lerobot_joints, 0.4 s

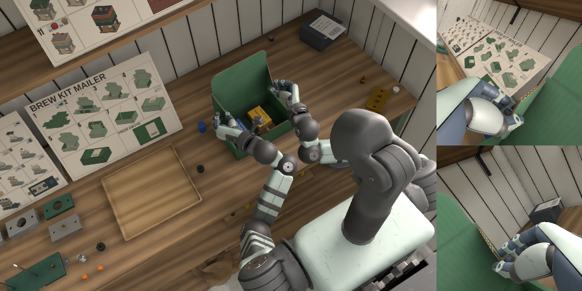R joints 41 25 115 113 -83 56 -103, 595 -145 1011, 90 43 -12, 43 -90 -1, 7, tips 13 28 105, 19 47 106, 2 48 106, -10 44 102. L joints 33 -8 128 97 -84 35 -125, 598 42 1006, 93 -33 -15, -34 -94 -2, 3, tips 12 -32 104, 17 -48 107, 3 -47 106, -11 -45 102. Torso joints 696. Base. Camera -92 296 2030, 50 -15 -85, -49 -86 -13
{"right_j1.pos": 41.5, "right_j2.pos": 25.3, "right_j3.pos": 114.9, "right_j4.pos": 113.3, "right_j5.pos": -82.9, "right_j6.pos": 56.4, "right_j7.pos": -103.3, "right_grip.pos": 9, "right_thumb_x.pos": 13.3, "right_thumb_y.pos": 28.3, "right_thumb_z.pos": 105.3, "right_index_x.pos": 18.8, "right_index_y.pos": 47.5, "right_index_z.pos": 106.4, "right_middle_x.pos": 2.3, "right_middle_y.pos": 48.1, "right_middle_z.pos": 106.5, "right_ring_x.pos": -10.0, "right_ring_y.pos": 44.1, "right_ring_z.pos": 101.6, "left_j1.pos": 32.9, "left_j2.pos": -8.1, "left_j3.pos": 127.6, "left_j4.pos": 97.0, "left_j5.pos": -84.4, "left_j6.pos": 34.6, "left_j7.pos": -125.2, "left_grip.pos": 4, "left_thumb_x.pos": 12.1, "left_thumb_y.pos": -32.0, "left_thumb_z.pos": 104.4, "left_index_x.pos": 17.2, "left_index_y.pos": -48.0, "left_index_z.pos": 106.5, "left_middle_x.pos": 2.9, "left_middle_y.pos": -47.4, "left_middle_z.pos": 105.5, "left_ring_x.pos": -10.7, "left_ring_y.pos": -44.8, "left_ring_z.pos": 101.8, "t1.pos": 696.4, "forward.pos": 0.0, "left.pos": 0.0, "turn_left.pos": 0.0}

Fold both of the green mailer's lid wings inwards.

{"right_j1.pos": 43.4, "right_j2.pos": 19.1, "right_j3.pos": 112.8, "right_j4.pos": 107.9, "right_j5.pos": -79.1, "right_j6.pos": 55.8, "right_j7.pos": -101.1, "right_grip.pos": 0, "right_thumb_x.pos": 11.6, "right_thumb_y.pos": 39.6, "right_thumb_z.pos": 101.6, "right_index_x.pos": 17.8, "right_index_y.pos": 40.0, "right_index_z.pos": 103.9, "right_middle_x.pos": 3.2, "right_middle_y.pos": 40.6, "right_middle_z.pos": 103.2, "right_ring_x.pos": -10.7, "right_ring_y.pos": 44.1, "right_ring_z.pos": 101.3, "left_j1.pos": 31.1, "left_j2.pos": -3.5, "left_j3.pos": 131.2, "left_j4.pos": 102.6, "left_j5.pos": -83.5, "left_j6.pos": 35.9, "left_j7.pos": -127.0, "left_grip.pos": 0, "left_thumb_x.pos": 12.4, "left_thumb_y.pos": -38.2, "left_thumb_z.pos": 102.8, "left_index_x.pos": 16.8, "left_index_y.pos": -39.3, "left_index_z.pos": 103.6, "left_middle_x.pos": 3.3, "left_middle_y.pos": -44.2, "left_middle_z.pos": 104.7, "left_ring_x.pos": -10.5, "left_ring_y.pos": -45.0, "left_ring_z.pos": 102.1, "t1.pos": 695.6, "forward.pos": -3.0, "left.pos": -17.2, "turn_left.pos": -2.8}
